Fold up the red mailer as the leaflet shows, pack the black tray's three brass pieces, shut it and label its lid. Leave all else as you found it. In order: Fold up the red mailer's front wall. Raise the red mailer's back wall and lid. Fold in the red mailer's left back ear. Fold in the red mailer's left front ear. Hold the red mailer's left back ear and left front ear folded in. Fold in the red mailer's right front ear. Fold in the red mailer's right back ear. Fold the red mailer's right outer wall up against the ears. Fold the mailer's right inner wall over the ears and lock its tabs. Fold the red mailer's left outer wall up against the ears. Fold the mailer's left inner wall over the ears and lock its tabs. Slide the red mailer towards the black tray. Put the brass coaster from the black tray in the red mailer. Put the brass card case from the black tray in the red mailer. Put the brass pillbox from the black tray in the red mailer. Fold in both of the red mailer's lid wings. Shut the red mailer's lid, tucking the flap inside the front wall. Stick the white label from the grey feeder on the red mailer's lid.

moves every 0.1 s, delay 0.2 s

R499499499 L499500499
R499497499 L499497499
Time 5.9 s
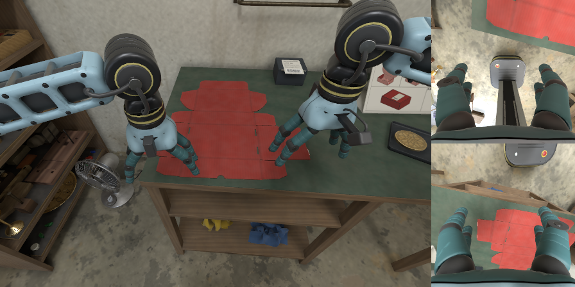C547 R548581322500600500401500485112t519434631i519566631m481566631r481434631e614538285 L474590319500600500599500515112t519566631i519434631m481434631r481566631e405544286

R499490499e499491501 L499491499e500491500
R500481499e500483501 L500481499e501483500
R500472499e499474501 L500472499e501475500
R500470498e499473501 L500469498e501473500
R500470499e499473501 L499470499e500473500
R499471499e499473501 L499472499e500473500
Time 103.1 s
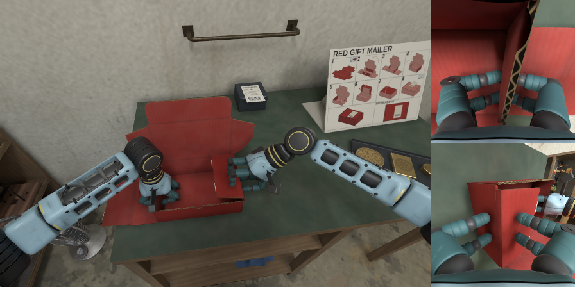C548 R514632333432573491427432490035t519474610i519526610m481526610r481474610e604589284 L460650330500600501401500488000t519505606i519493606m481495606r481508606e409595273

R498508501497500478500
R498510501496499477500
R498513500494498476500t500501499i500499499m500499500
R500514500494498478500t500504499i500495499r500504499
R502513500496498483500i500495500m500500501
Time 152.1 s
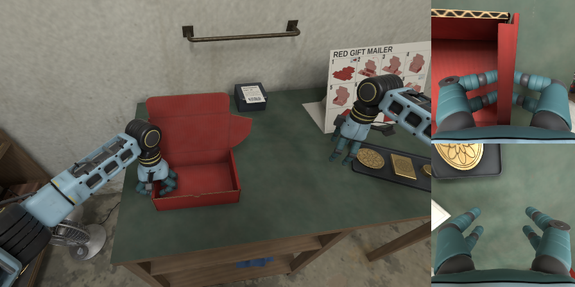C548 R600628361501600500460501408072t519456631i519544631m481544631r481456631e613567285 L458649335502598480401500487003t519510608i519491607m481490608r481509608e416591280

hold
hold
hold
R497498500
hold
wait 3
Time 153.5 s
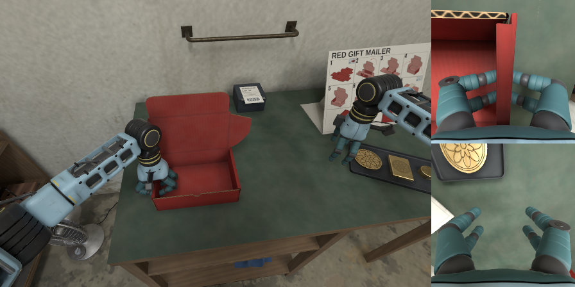C548 R600627361502600501460502408072t519456631i519544631m481544631r481456631e615567286 L459649335503598481401500486003t519510608i519491608m481490608r481509608e418591281

B500447500
B500452500
R497498499500500500500 B500461500
B500474500
hold
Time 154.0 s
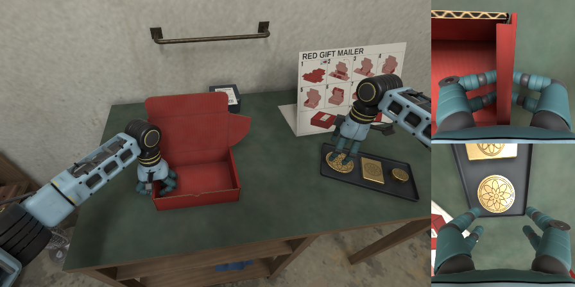C548 R599628361501600501460501408072t519456631i519544631m481544631r481456631e612567285 L457649335502598480401499486003t519510608i519491608m481490608r481509608e415591280

hold
hold
hold
hold
hold
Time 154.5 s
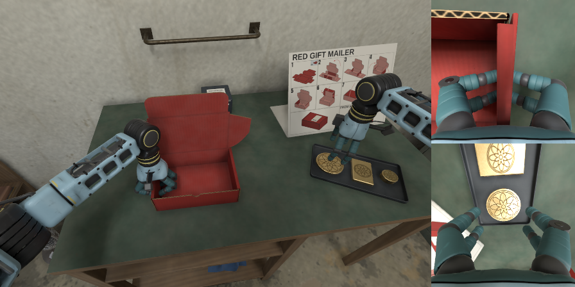C548 R599628361502600501460501408072t519456631i519544631m481544631r481456631e613567285 L458649335503598480401500486003t519510608i519491608m481490608r481509608e416591280

hold
R499499499
hold
hold
R499499499t500498500i500501500m500501500r500499500 L499500499500500500500
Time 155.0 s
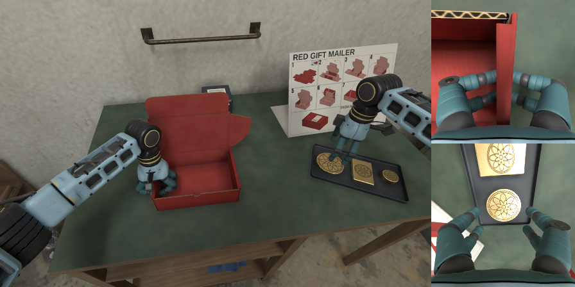C548 R599628361501600500460501408072t519456631i519544631m481544631r481456631e613568285 L458649335502598480401500486003t519510608i519491608m481490608r481509608e416591280

Rt500493501i500507501m500507501r500494501
Rt500486501i500514501m500515501r500486501
Rt500484501i500519500m500519501r500482501
Rt500486499i500516499m500516499r500484499
Rt500491499r500490499
hold
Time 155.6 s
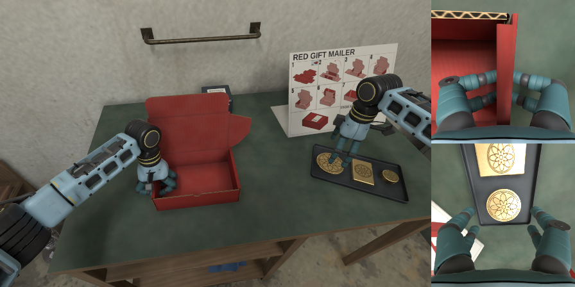C548 R599628361501600500460501408097t519443632i519556632m481556632r481444632e613567285 L458649335502598481401500486003t519510608i519491608m481490608r481509608e416591280

hold
Rm500501500
R499501499t500512500i500488500m500488500r500512500 Lt500494496i500509493m500509492r500491493
R499505499 Lt500499500i500499500m500499500r500499500
R499510499t500510500i500489500r500511500 Lt500502500i500498500m500498500r500502500
R500515499i500492501m500492501r500508501 L500500499t500504500i500496500m500496500r500504500
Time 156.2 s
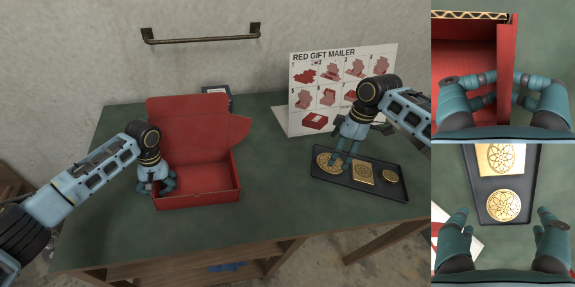C548 R599628361501600500460501408104t519440632i519561632m481560632r481439632e613567285 L458649335502598481401500486004t519510608i519490608m481490608r481510608e416591280

R500517498500499501500i500498500m500499500r500502500 L501499498t500511500i500490500m500490500r500511500
R500519498t500508501i500489501m500488501r500511501 L502495496499501499500t500515500i500485500m500486500r500516500
R499519499t500499500i500501500m500501500r500499500 L502485496t500510501i500489501m500490501r500511501
R499519498t500507500i500490500m500489500r500510500 L501471497i500494501
R499519498500500500500t500497499i500505499m500506499r500495499 L497456497501501498500
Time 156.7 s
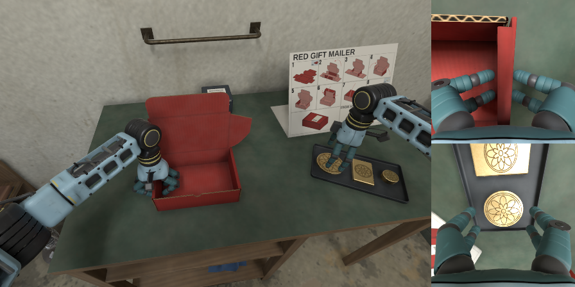C548 R599635361500600500461500408082t519450632i519549632m481548632r481451632e612569285 L458648334503598480401500487029t519523609i519478609m481478609r481522609e416591280

R500518498m500505499 L490445494503500495500e476482498
R500517499 L478443489508499489500e457481484
R499513499 L464448483513498482500e441484463
R498509499t500505500i500496500m500496500r500504500 L456457480516498479500
Rt500505500i500496500r500504500 L456467479516498479500
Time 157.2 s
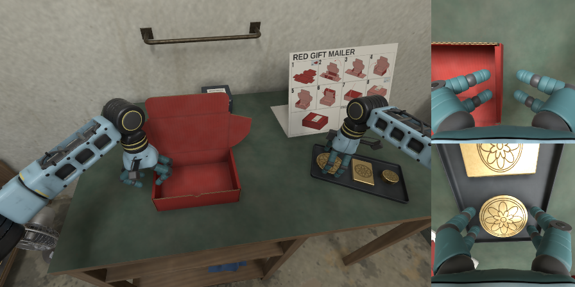C548 R599644360500600500461500408088t519448631i519552631m481552631r481448631e610572286 L454629332510598486401508487034t519525609i519475609m481475609r481525609e407586279

Rt500505500i500496500 L467478484512498484500
Rt500505500i500495500m500495500r500505500 L482488491
Rt500505500i500495500m500495500
Rt500505500i500495500m500495500r500505500 L499499500500500499500
Rt500505500i500499500m500495500r500505500
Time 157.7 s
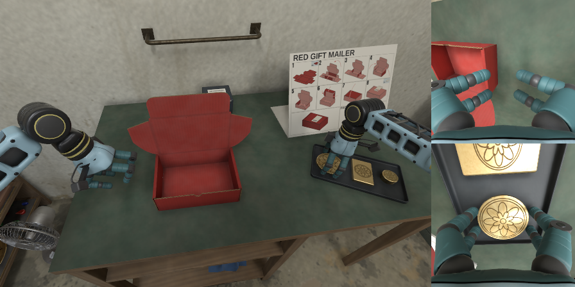C548 R600645361500600500461500408079t519453631i519549631m481549631r481451631e610573287 L442617327533594505407534488034t519525609i519475609m481475609r481525610e388582259

Rt500501500m500494500r500505500
Rm500499500r500505500
Rr500506500
Rt500504501i500494501m500494501 L500499498
Rt500513500i500481500m500481500r500517500 L500499497
Rt500521498i500469497m500469497r500529497
Rt500523497i500466496m500465495r500532495
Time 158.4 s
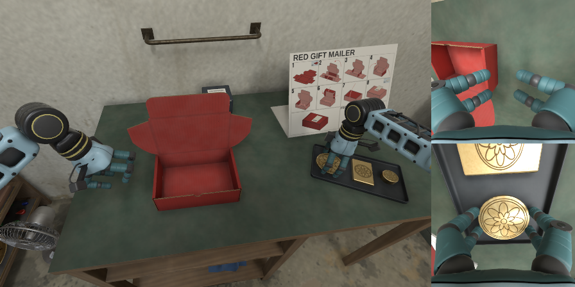C548 R600645361500600500461500408077t519455631i519548631m481547631r481455631e610573287 L441617326534594504407534488034t519525609i519475609m481475609r481525610e387582258

hold
Rr500531495
Rt499520498i500466495
R500499498
R499486497500501500500
R494469496500503500500
R479452492500510500500
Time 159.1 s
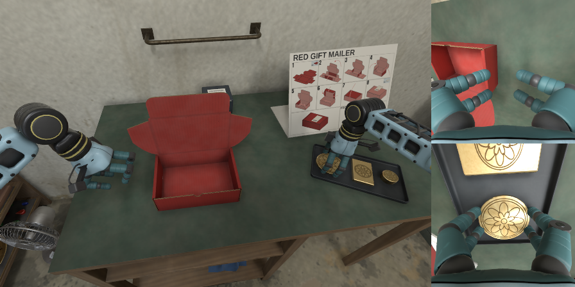C548 R599645361500600500461500408072t519458631i519546631m481545631r481458631e610573287 L441617326534594504407534488034t519525609i519475609m481475609r481525610e387582258

R460444486500517500500
R443448482500523500500
R432458480500527500500
R423472479499528500500
R418483479499529501500e481507521
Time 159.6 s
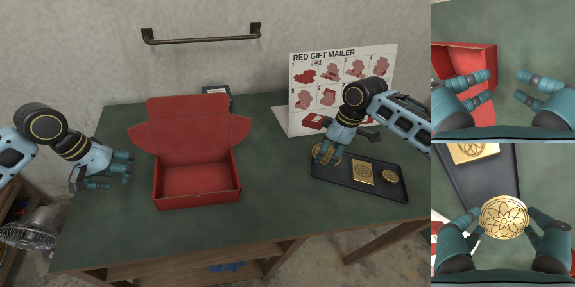C548 R586626356501600501443501418072t519458631i519546631m481545631r481458631e613569284 L441617326534594504407534488034t519525609i519475609m481475609r481525610e387582258

R415490479499528501500e475510525
R414493478500528501500e468512528
R413494479500527501500e461514530
R413495481500526501500e453514532
R413496485500523501500
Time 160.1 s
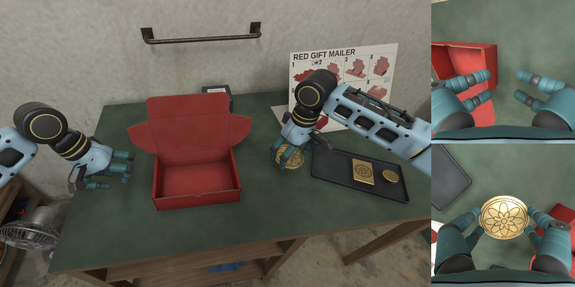C548 R551620348501600500415501448072t519458631i519546631m481545631r481458631e606571292 L441617326534594504407534488034t519525609i519475609m481475609r481525610e387582258

R413497489500521501500
R414499491500519501500
R417504491500517501500
R429522492500513501500
R444541493500508501500
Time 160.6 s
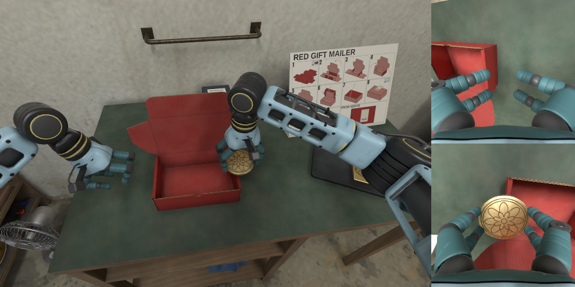C548 R515619343501600500402501478072t519458631i519546631m481545631r481458631e583576305 L442617326534594504407534488034t519525609i519475609m481475609r481525610e387581258

R467557495
R485559497
R497548498
R501532499
R502518500
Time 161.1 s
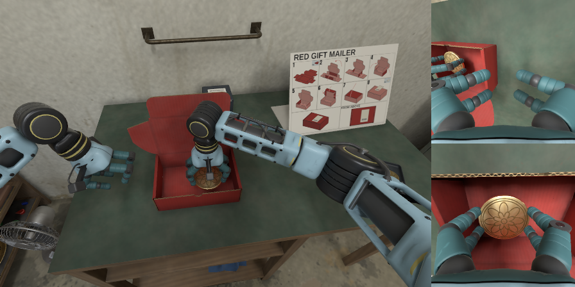C548 R496638341501600499401501488072t519458631i519546631m481545631r481458631e564583306 L442617326534594504407534488034t519525609i519475609m481475609r481525610e387581258

R502510499t499515499i500474498m500474497r500523497
R501505499t500505500i500491500m500491500r500508500
Rt500499500i500501500m500501500r500499500
Rt500497500i500503500m500503500r500497500
Rt500495500i500505500m500505500r500496500
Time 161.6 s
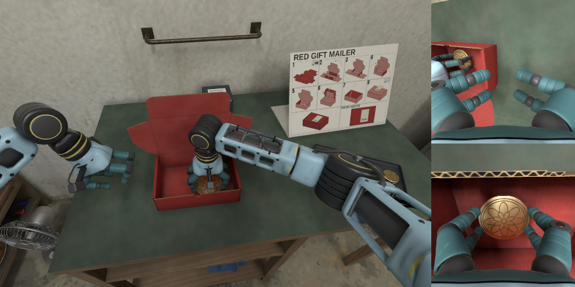C548 R496645341500600500401500488074t519457631i519547631m481546631r481457631e564587305 L442617326534594504407534488034t519525609i519475609m481475609r481525610e387581258

Rt500492500i500507500m500507500r500492500
Rt499494500i500505500m500505500
Rt499497500i500499500m500501500r500496500
Ri500498500m500498500r500499500
Rm500498500
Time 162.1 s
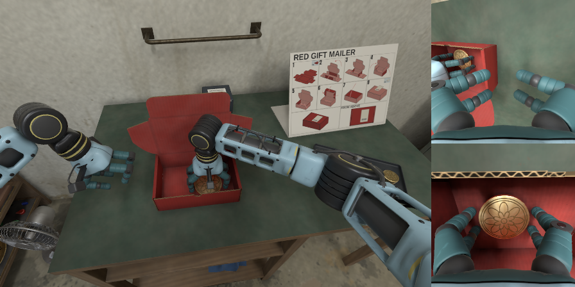C548 R496645341500600500401500488089t519449631i519554631m481553631r481449631e564587305 L442617326534594504407534488034t519525609i519475609m481475609r481525610e387581258

Ri500499500
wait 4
R503499499
hold
hold
R502500499
hold
hold
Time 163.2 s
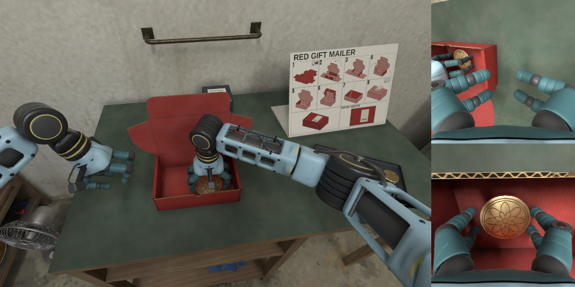C548 R497645341500600500401500488087t518448631i519552631m481551631r481449631e564587305 L442617326534594504407534488034t519525609i519475609m481475609r481525610e387581258

hold
Lt500501501i500499501m500499501r500501501
Lt500508510i500492510m500492510r500508510
Lt500521519i500478519m500478519r500522519
Lt500533519i500470520m500470520r500530520
Lt500531512i500468513m500468513r500532513
Lt500520503i500480505m500480505r500520505
Li500487500m500487500r500513500
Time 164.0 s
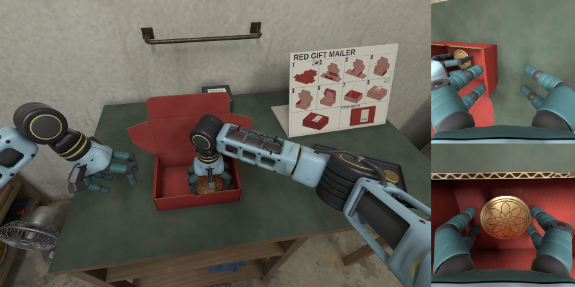C548 R497645341500600500401500488087t518448631i519552631m481551631r481449631e564587305 L442617326534594504407534488073t519546628i519457626m481457627r481543627e387581258

hold
Li500497500
R501493499 Lr500501500
R501477499
R503458500e504484508
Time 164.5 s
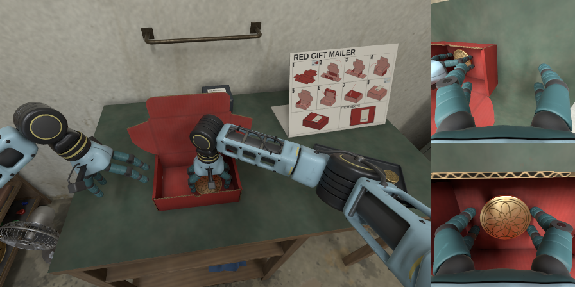C548 R497645341500600500401500488087t518448631i519552631m481551631r481449631e564587305 L442617326534594504407534488112t519566631i519434631m481434631r481566631e387581258

R508440500e509476511
R520435501500501500500
R541446503500503500500
R562465505500506500500t500506500i500495500m500495500r500505500
R578483506499509500500 L501499499500500500500
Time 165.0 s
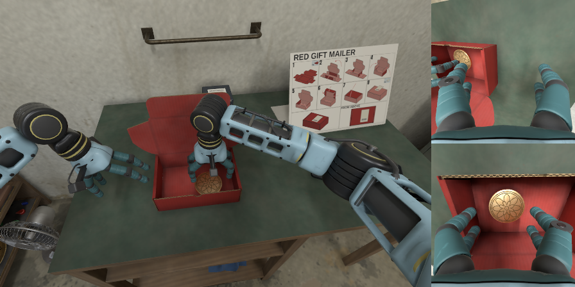C548 R499628341500600500401500488087t518448631i519552631m481551631r481449631e568580307 L442617326534594504407534488112t519566631i519434631m481434631r481566631e387582258

R586494505499510499500t500506500i500495500m500495500r500505500
R589500505499511499500t500504500i500495500m500495500r500505500
R590504506500510499500t500504500i500494500m500494500r500506500
R589507506500510499500t500502500i500497500m500497500r500502500
R589510507500510499500r500501500
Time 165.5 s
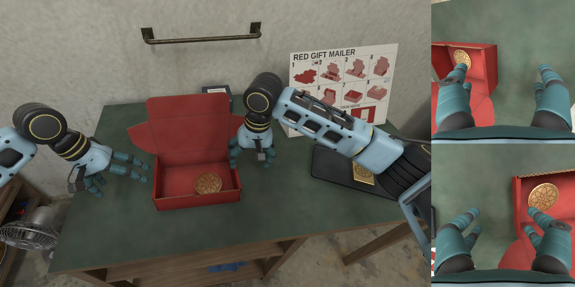C548 R529619344499600500400499499075t518455631i519546631m481546631r481454631e592577301 L441617326534594504407534488112t519566631i519434631m481434631r481566631e387581258

R588511506499511499500
R588511506499511499500
R587510506500510499500
R587510507500510499500e523482473
R587511507500510499500
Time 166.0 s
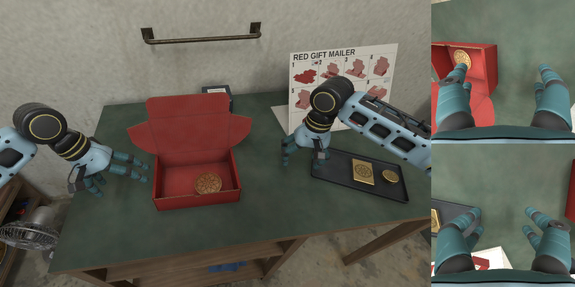C548 R567623347499600500401499515070t518457631i519543631m481543631r481457631e612572285 L441617326534594504407534488112t519566631i519434631m481434631r481566631e387582258

R586511507501510499500
R584510506501510499500
R578509505501510499500
R567508504500508499500
R549506503500506499500
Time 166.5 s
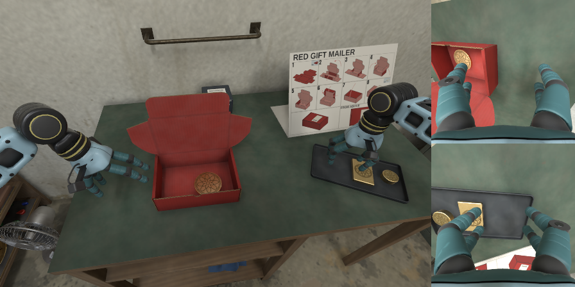C548 R604628350499600500404499529070t518457631i519543631m481543631r481457631e619566275 L441617326534594504407534488112t519566631i519434631m481434631r481566631e386582258

R527503502
R510501501
hold
hold
hold
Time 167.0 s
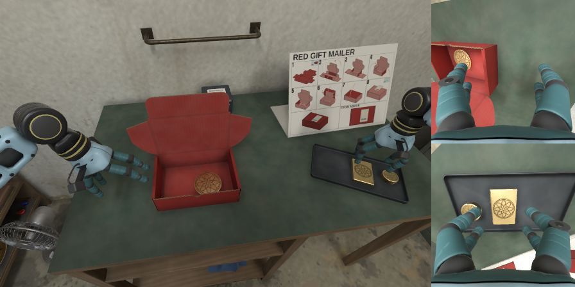C548 R623630352500600499407500537070t518457631i519543631m481543631r481457631e619566276 L441617326534594504407534488112t519566631i519434631m481434631r481566631e386582258

hold
hold
R498499499
hold
R498499499
hold
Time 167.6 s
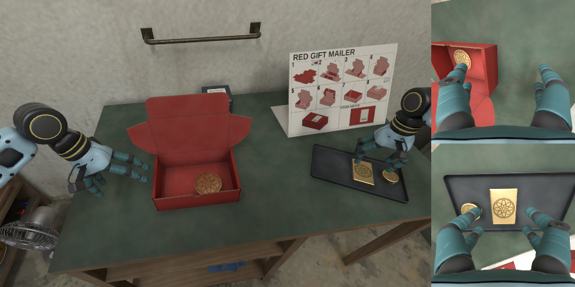C548 R623630352500600500407500537070t518457631i519543631m481543631r481457631e619566276 L441617326534594504407534488112t519566631i519434631m481434631r481566631e386582258

hold
R499507499 Lt500490500i500510500m500510500r500490500
R499516499 Lt500487500i500512500m500513500r500488500
R499527499500499500500 Lt500488500m500512500r500489500
R499533499 Lt500489500i500510500m500511500r500489500
R499532499 Lt500488500i500510500m500512500r500489500
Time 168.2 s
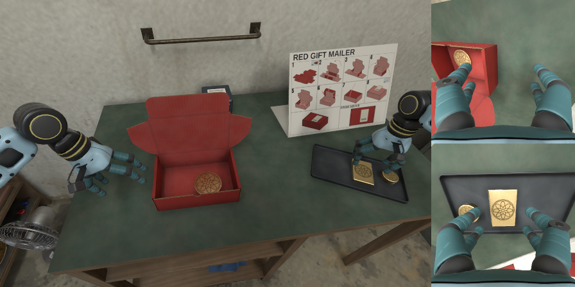C548 R623634352500600500407500537070t518457631i519543631m481543631r481457631e619567276 L441617326534594504407534488096t519555631i519443632m481443631r481557631e387582258

R499526498 Lt500488500i500510500m500512500r500489500
R499516498 Lt500488500i500510500m500512500r500489500
Lt500488500i500510500m500512500r500489500
Lt500488500i500510500m500512500r500489500
Rt500505500i500495500m500495500r500505500 Lt500488500i500511500m500512500r500489500
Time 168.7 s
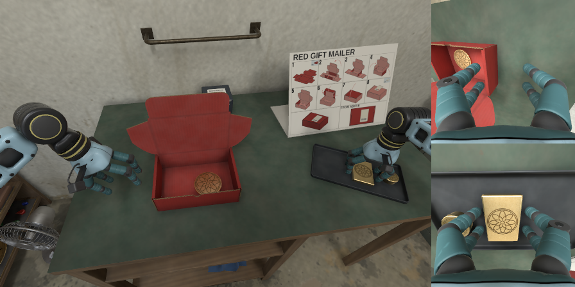C548 R623645352500600500407500536070t518457631i519543631m481543631r481457631e617571278 L441617326534594504407534488065t519538631i519456632m481459631r481542632e387582258

Lt500488500i500511500m500512500r500488500
Rt500505500 Lt500495500i500512500m500512500r500488500
Rt500505500i500495500m500495500r500505500 Lt500495500i500513500m500506500r500489500
Rt500505500i500495500m500494500r500505500 Lt500498500i500506500m500505500r500494500
Rt500505500i500495500r500505500 Lt500499499i500503499m500501499r500498499
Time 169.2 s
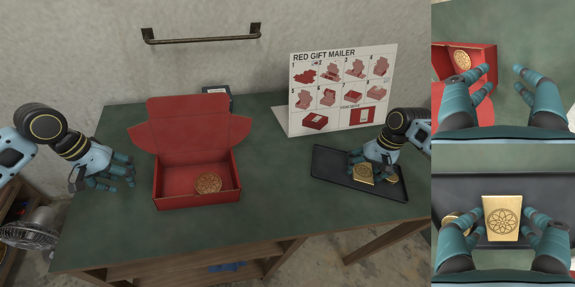C548 R623645352500600500407500536063t518461631i519541631m481540631r481459631e617571278 L441617326534594504407534488034t519522631i519472632m481476631r481526632e387582258

Rt500505500i500495500m500495500r500505500 Lt500499500i500503500m500502500r500498500
Rt500500501i500495500m500495500r500505500 Li500503500
Ri500499500m500499500r500505500 Li500503500
Rt500504500i500494500m500494500r500506500 Lr500499500
R500502499t500512498i500482498m500482498r500517498
